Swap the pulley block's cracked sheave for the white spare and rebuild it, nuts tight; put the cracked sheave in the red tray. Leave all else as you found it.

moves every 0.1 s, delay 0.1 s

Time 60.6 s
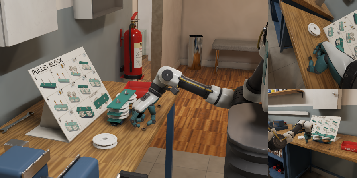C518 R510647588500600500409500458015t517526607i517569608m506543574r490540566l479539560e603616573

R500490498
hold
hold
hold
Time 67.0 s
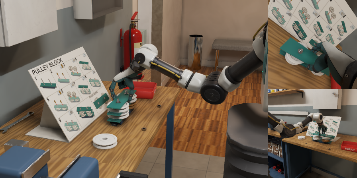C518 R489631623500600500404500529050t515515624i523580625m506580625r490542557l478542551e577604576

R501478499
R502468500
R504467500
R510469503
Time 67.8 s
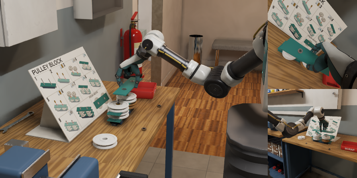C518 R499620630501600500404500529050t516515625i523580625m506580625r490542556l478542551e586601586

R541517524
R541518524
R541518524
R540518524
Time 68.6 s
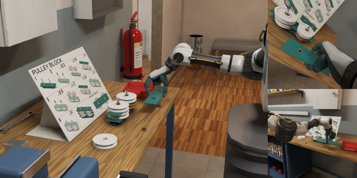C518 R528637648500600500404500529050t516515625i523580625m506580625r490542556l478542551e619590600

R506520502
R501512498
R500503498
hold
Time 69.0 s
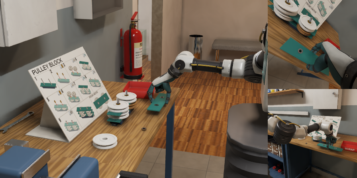C518 R530645650500600500404500529050t515515625i523580625m506580625r490543556l478542551e620592599

hold
R501496499
hold
hold
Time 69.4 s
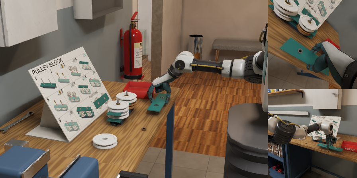C518 R530645650500600500404500529050t515515625i523580625m506580625r490543556l478542551e620593599

R500501498501500500500
R500506498502500500500
R500508498502500500500
R500505498
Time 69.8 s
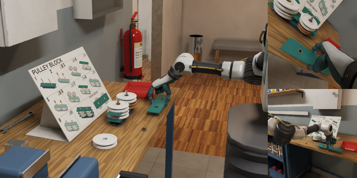C518 R530647650500600502404499529050t515515625i523580625m506580625r490543556l478542551e620594598

hold
R501498498
hold
hold
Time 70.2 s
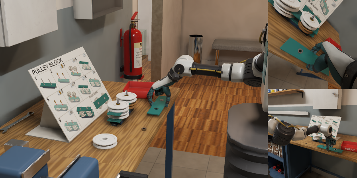C518 R530649650500600502404499529050t515515624i523580625m506580625r490543556l478542551e619595597

hold
hold
R500499499t501526494i499486498m500486497
Rt500509499i500495500m500495499
Rt500499500i500501500m500501500
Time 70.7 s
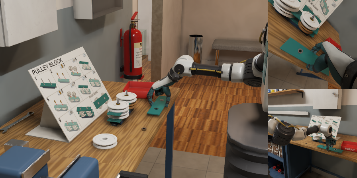C518 R530649650500600502404499529051t515514624i523580625m506580626r490543556l478542551e619595597

Rt500497500i500503500m500503500
Rt500496500i500505500m500505500
Rt500489500i500511500m500511500r500498503l500499501
Rt500492500i500507500m500506500r500499503l501498505
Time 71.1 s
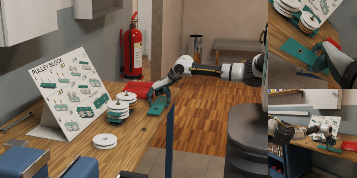C518 R530649650500600502404499529064t515508625i524587626m506587626r490542557l478541552e619595597

Rt500496500i500501500m500501500r500498506l500499504
Rr500499505l500499503
Rt500501500r500500504l500500502
Rr500500502
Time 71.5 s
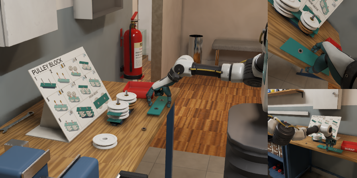C518 R530649650500600502404499529069t515505625i524589626m506588626r490541564l478540557e619595597

Rr500500502l501500502
R501496499
R501489499r500500502l500500502
R500480499l500500501
R500477498
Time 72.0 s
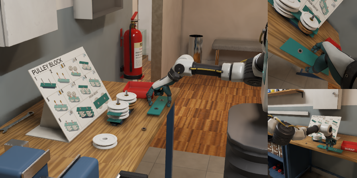C518 R530647650500600502404499529069t515505625i524588626m506588626r490541566l478540559e620593598

R500479498
R500486499
R500493499
hold
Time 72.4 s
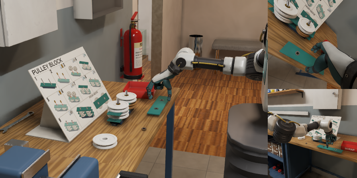C518 R530640650500600502404499529069t515505625i524588626m506588626r490541566l478540559e622590600

hold
hold
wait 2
R499486498
R496474496
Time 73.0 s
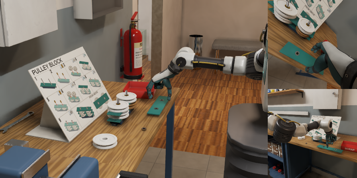C518 R530639650500600502404499529069t515505625i524588626m506588626r490541566l478539559e622589601

R487465491
R477465484
R466472477
R459480473499500500500
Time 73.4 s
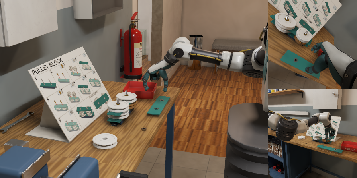C518 R522626644499600502404499530069t515505625i524588626m506588626r490541566l478539559e615591600

R454485470
R454486471
R454488470
R457491471500500499500
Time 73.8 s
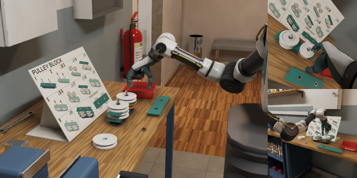C518 R503621633499600501404499529069t515505625i524588626m506588626r490541566l478539559e591600589

R463500474
R472509480500500500500
R482518487
R489522492
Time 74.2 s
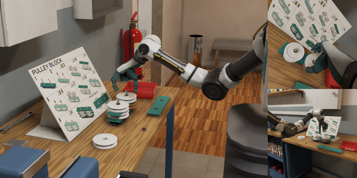C518 R490624624500600500404500529069t515505625i524588626m506588626r490541566l478539559e577602578

R495524496
R498525497
R500524498
R501520498
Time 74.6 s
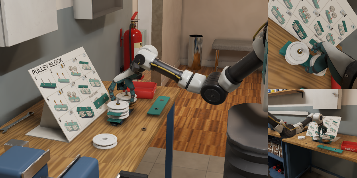C518 R488635623500600500404500529069t515505625i524588626m506588626r490541566l478540559e577605575

R501511499
hold
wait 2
Rt500504500i500496500m500495500
hold
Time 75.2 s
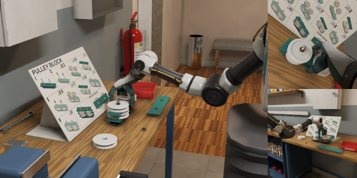C518 R488638623500600501404500529068t515505625i524588626m506588626r490541566l478539559e577606574

Rt500504500i500496500m500495500
Rt500504500i500496500m500495500
Rt500504500i500496500m500495500
Rt500504500i500496500m500494500
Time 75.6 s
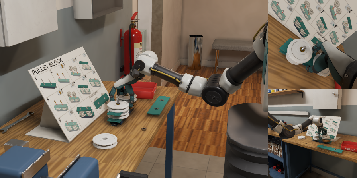C518 R488638623500600501404500529058t515509625i523583626m506582626r490541566l478539559e577606574

Rt500504500i500495500m500500499
Rt500500499i500500499m500499499
Rt501512499i500495499m500492498r500500498l501500499
Rt502525496i499488499m500485497r500500497l501500498
Rt503534492i499483497m500481495r500500497l501500497
